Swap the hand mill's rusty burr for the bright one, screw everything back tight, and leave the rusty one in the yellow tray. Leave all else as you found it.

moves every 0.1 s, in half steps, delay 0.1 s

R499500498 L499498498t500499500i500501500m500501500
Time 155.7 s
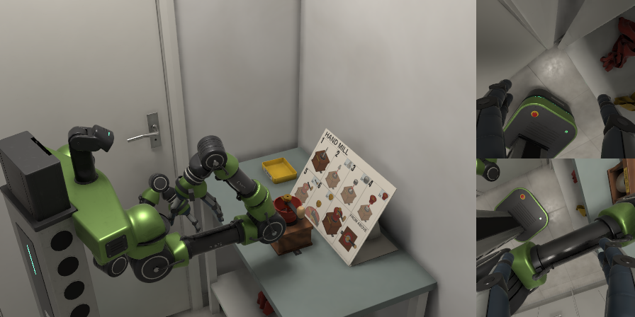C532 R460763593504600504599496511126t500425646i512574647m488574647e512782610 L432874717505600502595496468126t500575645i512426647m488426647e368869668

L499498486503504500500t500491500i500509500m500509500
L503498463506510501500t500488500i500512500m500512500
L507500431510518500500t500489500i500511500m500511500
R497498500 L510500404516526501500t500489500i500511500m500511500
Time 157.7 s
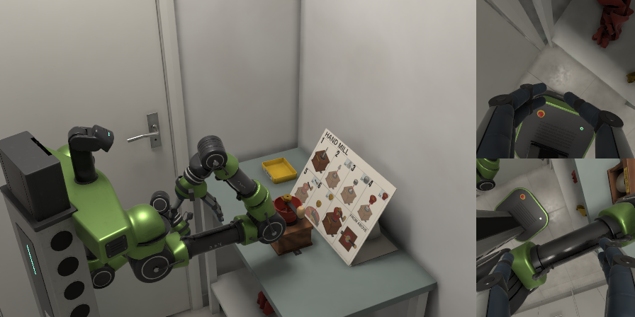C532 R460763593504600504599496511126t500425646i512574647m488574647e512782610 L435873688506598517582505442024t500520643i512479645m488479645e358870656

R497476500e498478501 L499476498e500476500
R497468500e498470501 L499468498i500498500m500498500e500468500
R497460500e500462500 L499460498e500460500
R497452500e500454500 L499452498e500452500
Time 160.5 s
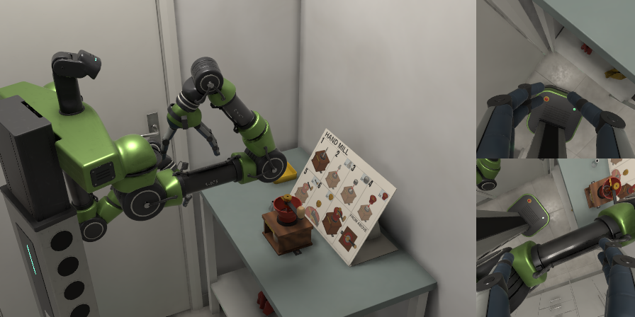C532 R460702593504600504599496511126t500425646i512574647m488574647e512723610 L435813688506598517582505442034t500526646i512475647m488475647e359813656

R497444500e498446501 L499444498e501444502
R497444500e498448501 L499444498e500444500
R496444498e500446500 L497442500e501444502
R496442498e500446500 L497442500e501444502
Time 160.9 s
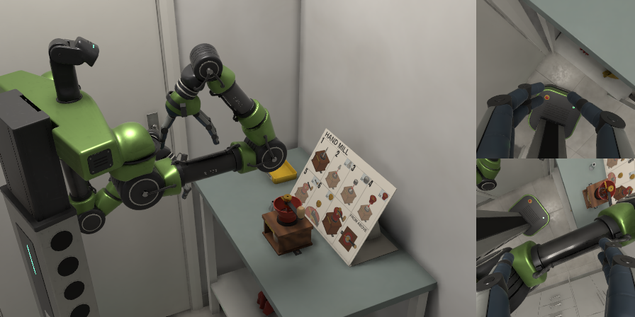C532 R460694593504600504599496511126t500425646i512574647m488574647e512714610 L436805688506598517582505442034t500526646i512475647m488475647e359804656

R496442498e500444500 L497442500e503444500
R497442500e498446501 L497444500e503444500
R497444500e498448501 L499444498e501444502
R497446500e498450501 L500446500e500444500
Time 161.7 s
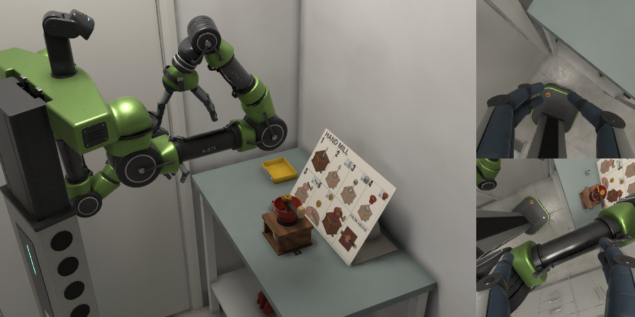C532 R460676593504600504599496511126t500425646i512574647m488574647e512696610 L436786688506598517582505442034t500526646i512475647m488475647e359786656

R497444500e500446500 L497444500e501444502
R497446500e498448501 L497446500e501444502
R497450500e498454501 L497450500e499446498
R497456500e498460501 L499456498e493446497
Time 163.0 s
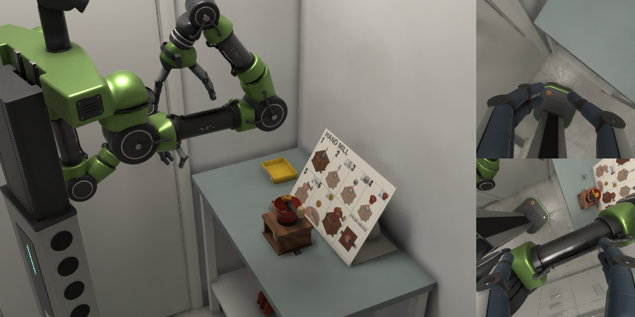C532 R460663593504600504599496511126t500425646i512574647m488574647e511682610 L435774688506598517582505442034t500526646i512475647m488475647e358771656

hold
R497492500e500496500 L500492500e504494502
R499482498e500486500 L500482500e504484502
R497468500e500472500 L497468500e503468500
R497456500e500458500 L497454500e501456502
R496442498e498444501 L497440500e505448504
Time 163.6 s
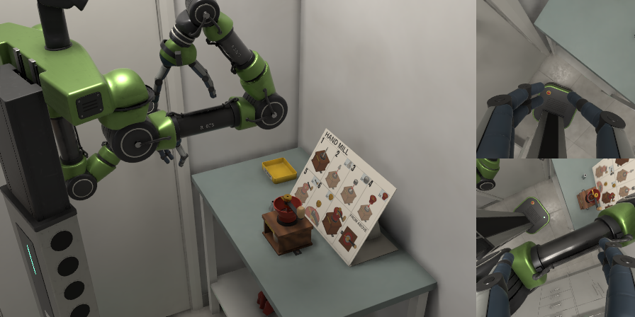C532 R460659593504600504599496511126t500425646i512574647m488574647e512678610 L436769688506598517582505442034t500526646i512475647m488475647e358767656

R496432498e500436503 L497432500e509444506
R496432498e501434502 L497432500e509444506
R497438500e498442501 L497440500e505444504
R497442500e498446501 L499444498e504444502
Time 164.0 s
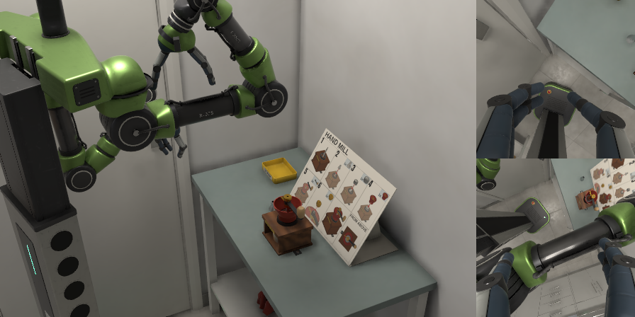C532 R460649593504600504599496511126t500425646i512574647m488574647e512668610 L436759688506598517582505442034t500526646i512475647m488475647e359758656

R497444500e498446501 L499444498e503444500
R497442500e498446501 L499442498e504444502
R497444500e498448501 L497444500e501444502
R497444500e498446501 L497442500e503444500
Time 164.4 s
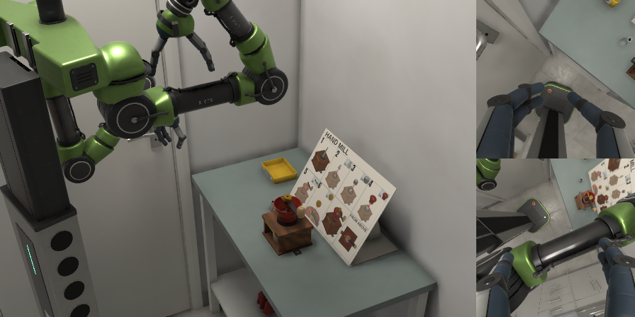C532 R460641593504600504599496511126t500425646i512574647m488574647e512659610 L436751688506598517582505442034t500526646i512475647m488475647e359749656

R497444500e498446501 L497442500e501444502
R496442498e500446500 L497442500e503444500
R496444498e500446500 L497444500e501444502
R496444498e500448500 L497446500e500444500
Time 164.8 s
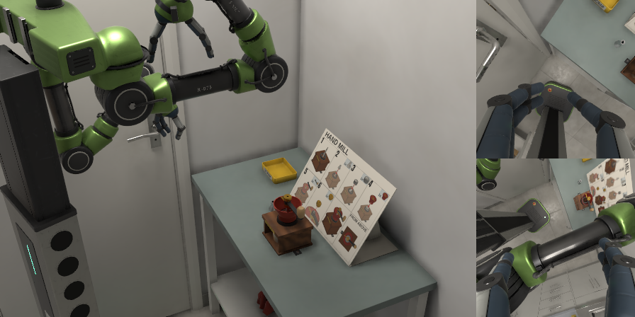C532 R460631593504600504599496511126t500425646i512574647m488574647e512650610 L436741688506598517582505442034t500526646i512475647m488475647e359740656

R497446500e498448501 L497446500e500444500
R497444500e498448501 L497444500e501444502
R497444500e498448501 L497444500e503444500
R497446500e498448501 L497444500e501444502
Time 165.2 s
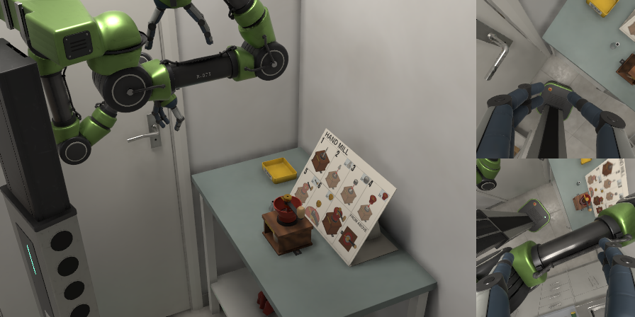C532 R460622593504600504599496511126t500425646i512574647m488574647e512641610 L436732688506598517582505442034t500526646i512475647m488475647e359731656

R496452498e498456501 L499452498e496444498
R496464498e498468501 L499464498e493452497
R496478498
L497490500
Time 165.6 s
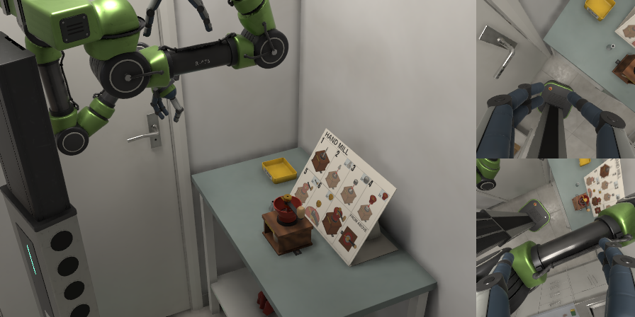C532 R460616593504600504599496511126t500425646i512574647m488574647e512635610 L436726688506598517582505442034t500526646i512475647m488475647e358723656

R497496500
hold
hold
hold
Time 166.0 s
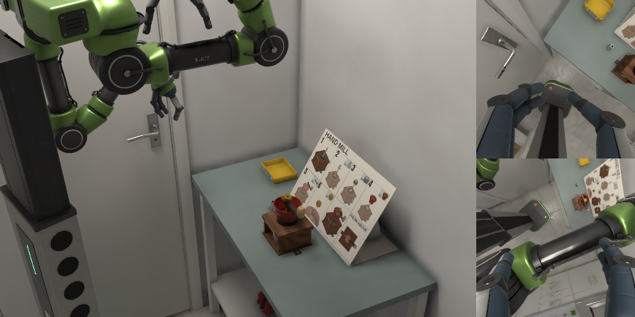C532 R460616593504600504599496511126t500425646i512574647m488574647e512635610 L436726688506598517582505442034t500526646i512475647m488475647e358723656

hold
B500498499
B501491494
B503480486
B505468478
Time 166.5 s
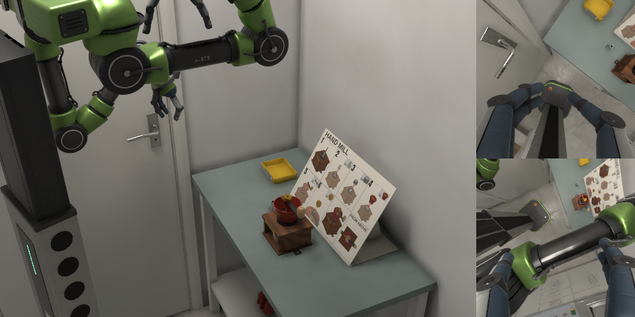C532 R461615592504600504599496510126t500425646i512574647m488574647e514635605 L437726686507598517581504441034t500526646i512475647m488475647e362723653

B506458472
B507450467
B507444463
B508440460
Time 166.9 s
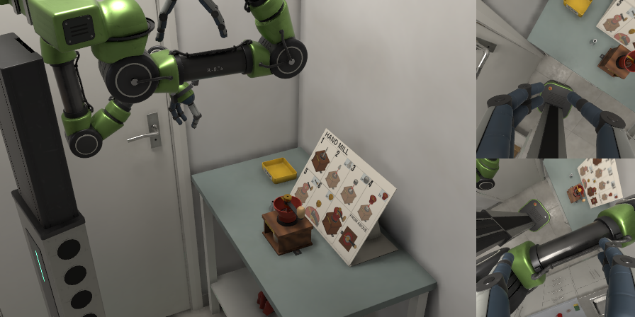C532 R477616567504600504600496500126t500425646i512574647m488574647e529635577 L463726664508598516575505434034t500526646i512475647m488475647e381723641

B508439459
B507441460
B506445462
B506451466
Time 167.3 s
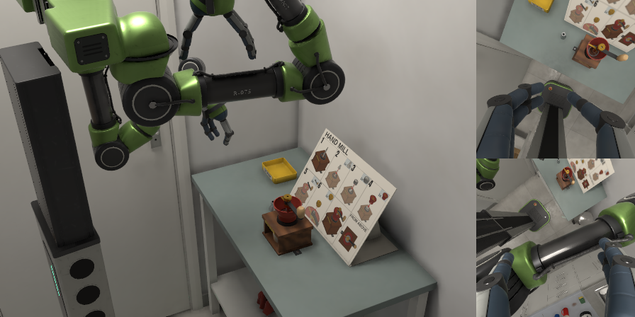C532 R489616541504600504599496490126t500425646i512574647m488574647e543634543 L484726639509598516568505426034t500526646i512475647m488475647e403723622

B506458472
B505468479
B503479486
B502491493
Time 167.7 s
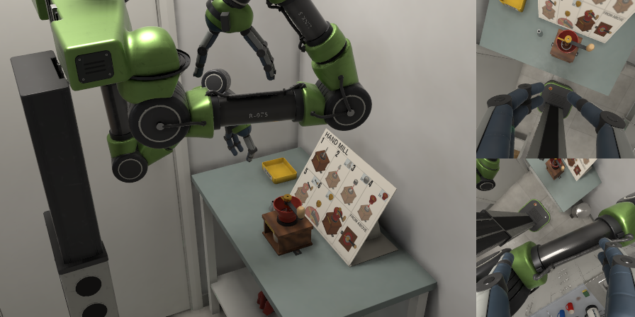C532 R496616520504600504598496482126t500425646i512574647m488574647e549634523 L500726618510598515561506421034t500526646i512475647m488475647e415723610

hold
hold
hold
hold
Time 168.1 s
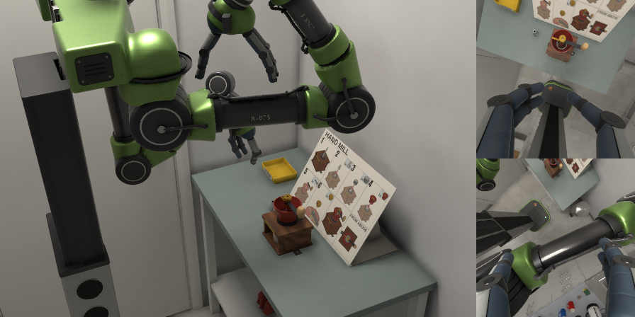C532 R495615522505600503598496482126t500425646i512574647m488574647e549634522 L499726619511598514561505421034t500526646i512475647m488475647e416723610

hold
hold
hold
hold
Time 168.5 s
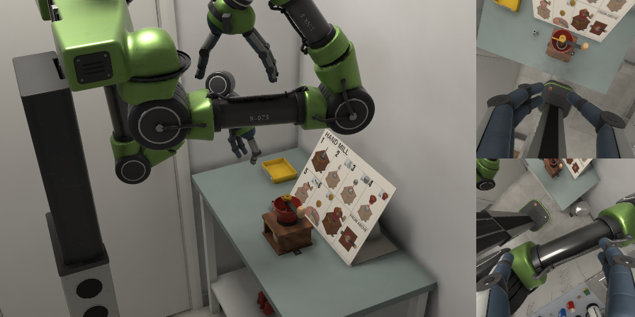C532 R496616520505600503598496482126t500425646i512574647m488574647e549635521 L500726618511598515561505421034t500526646i512475647m488475647e416723610

hold
L516518518498508501500
L541538532498518504500
L567560548497528507500
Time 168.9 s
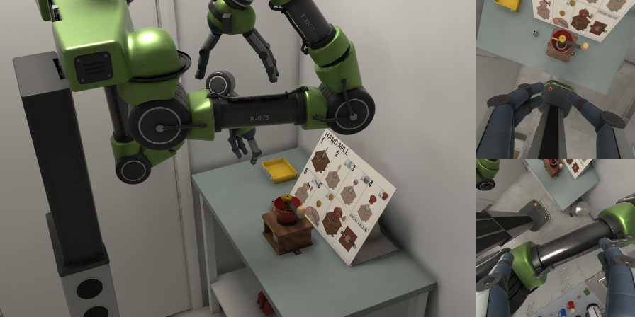C532 R495615521505600503598496482126t500425646i512574647m488574647e549635521 L502728620510598514558505419034t500526646i512475647m488475647e418723611

L583574556497536510500
L588584560497540510500
L587590563497544510500
L581592560497546510500
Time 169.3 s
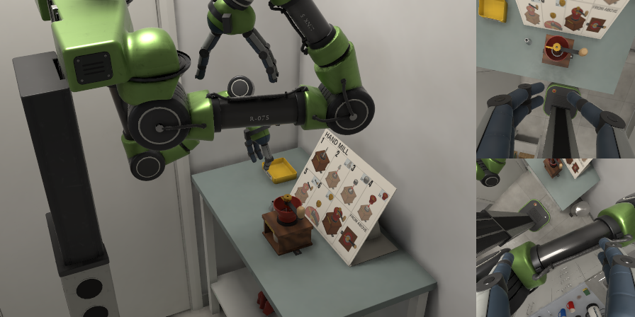C532 R496615521505600503598496482126t500425646i512574647m488574647e549635521 L516741629507599510540507408034t500526646i512475647m488475647e430721615

L575594557497546510500
L568594550495546511500
L559594544495546511500
L547588535497542510500
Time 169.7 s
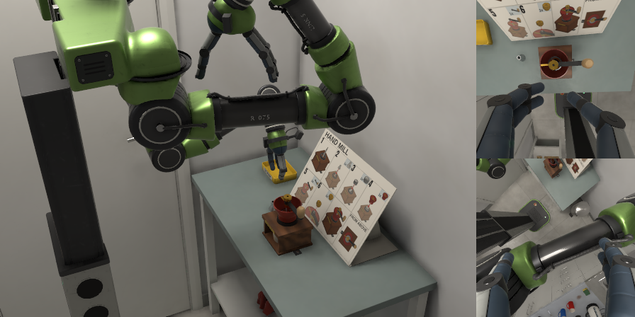C532 R496615521505600503598496482126t500425646i512574647m488574647e549634521 L528756638503600506515506401034t500526646i512475647m488475647e444717621

L532576524497538507500
L518552514498526504500
hold
hold
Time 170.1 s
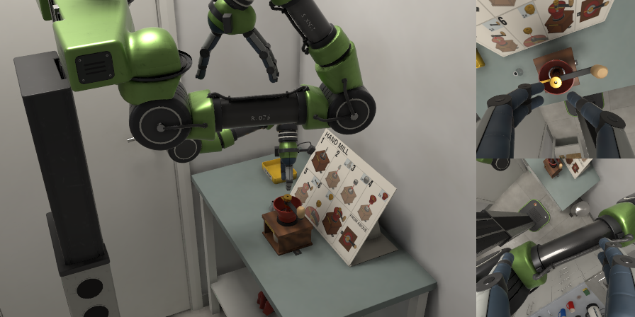C532 R496615521505600503598496482126t500425646i512574647m488574647e549634521 L532766641500600505498505400034t500526646i512475647m488475647e451714624

hold
hold
hold
hold
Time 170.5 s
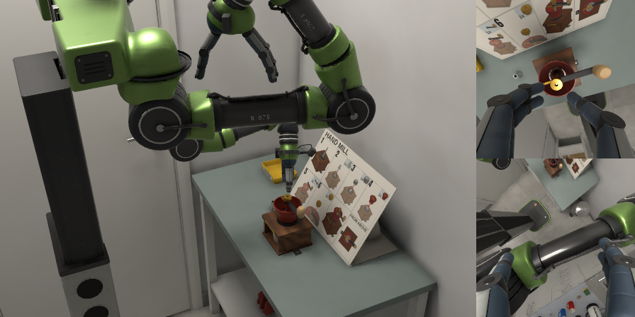C532 R496615521505600503598496482126t500425646i512574647m488574647e549634521 L532767641500600505497505400034t500526646i512475647m488475647e451714624

L497516500501514502500
L494534499501528502500
L493550497501540502500
L493556497500542500500
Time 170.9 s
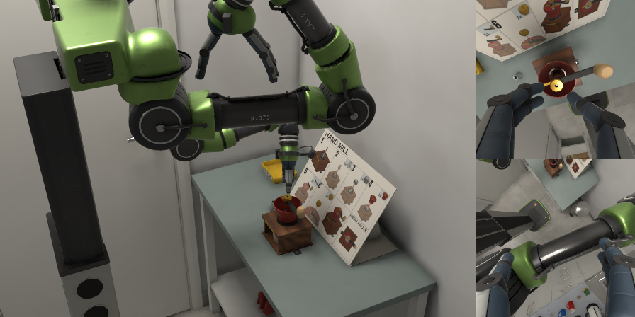C532 R496615521505600503598496482126t500425646i512574647m488574647e549634521 L532771641500600505486505401034t500526646i512475647m488475647e453713625

L493556497500538500500
L494550499500530500500
L497534500500520500500
hold
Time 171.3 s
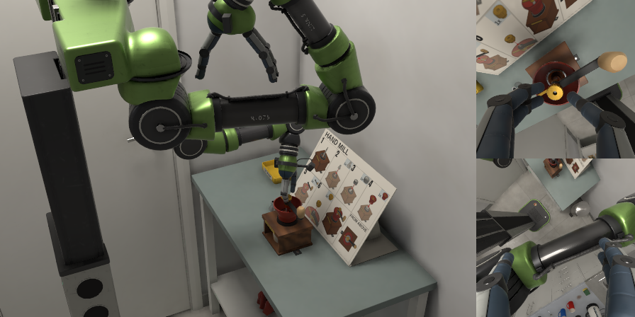C532 R496615521505600503598496482126t500425646i512574647m488574647e549634521 L531779641501600505469505405034t500526646i512475647m488475647e455712625

hold
hold
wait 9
L494500499500500497500t500495500i500505500m500505500
hold
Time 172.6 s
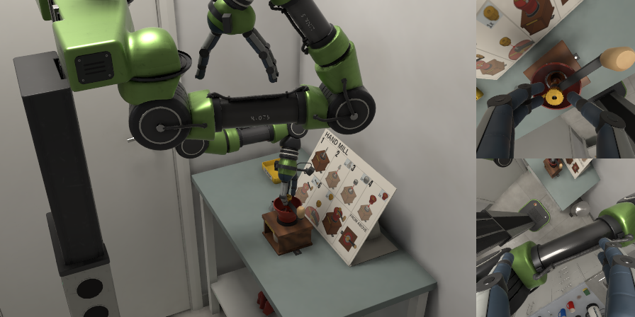C532 R496615521505600503598496482126t500425646i512574647m488574647e549634521 L531780641501600505466505406034t500526646i512475647m488475647e456712625

Lt500495500i500505500m500505500
L497500500t500495500i500505500m500505500
Lt500495500i500505500m500505500
Lt500495500i500501500m500505500
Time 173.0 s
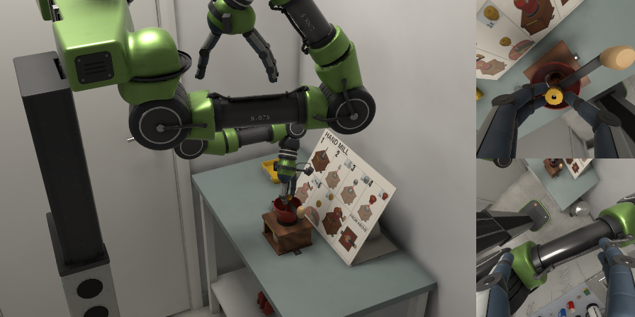C532 R496615521505600503598496482126t500425646i512574647m488574647e549634521 L531781641502600505466506406021t500519646i512481647m488482647e455712625

Lt500494498i500505499m500504499
Lt500481491i500516494m500515494
Lt500470483i500525489m500524489
L498498501500498500500t500476488i500520492m500519492
L498498501500484500500i500520492m500519492
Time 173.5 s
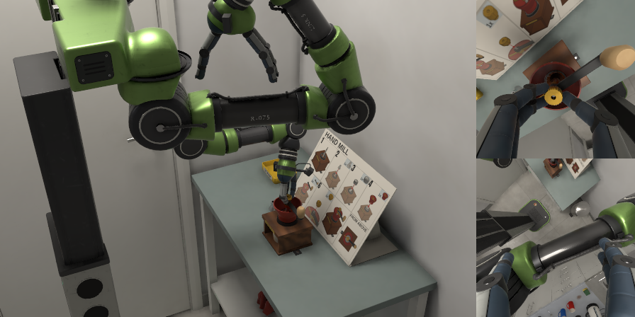C532 R496615521505600503598496482126t500425646i512574647m488574647e549634521 L531781641502600505466506406017t500516644i512482646m488483646e455713625

L497498502500470500500t500478489
L496498501500458500500t500476488i500521491m500520491
L494498502499452498500t500473485i500524489m500523489
L494498502499450498500t500470482i500526487m500525488
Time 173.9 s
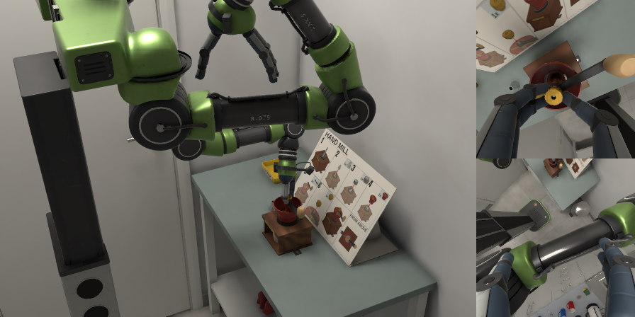C532 R496615521505600503598496482126t500425646i512574647m488574647e549634521 L531781641501600506488506401017t500516644i512482646m488483646e452714624

L494498499499444498500t500468481i500527487m500526488
L496496501500420500500
L497496500500392500500t500469482
L498498501500368500500
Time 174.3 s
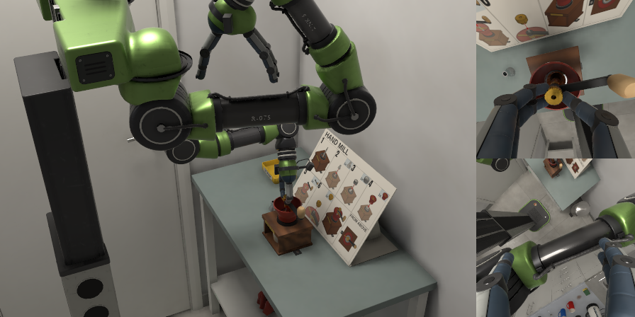C532 R496615521505600503598496482126t500425646i512574647m488574647e549634521 L531781640498600506532506406016t500516644i512482646m488484646e447716623

L498498501499358498500
L500498503499354498500
L498498504499354498500
L496498505499354498500
